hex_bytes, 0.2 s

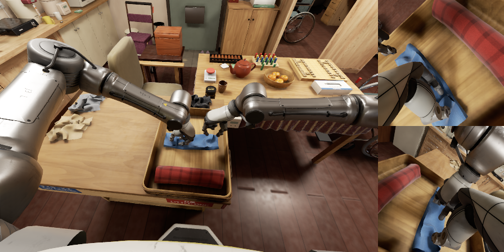R 102 535 391, 0 100 0, -99 0 14, 17, tips 15 27 135, 17 74 135, 7 47 80, -11 43 71. L -58 602 396, -55 83 9, -82 -56 12, 15, tips 15 -28 134, 16 -73 135, 7 -47 80, -11 -43 71. Base. Camera 638, 0 78 63, 100 0 0

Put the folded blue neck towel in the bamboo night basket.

800800800800800800D5E8008008008008008008008008008008008007F88297EE87380C808D8B800800800800800800800800800800800800800800800
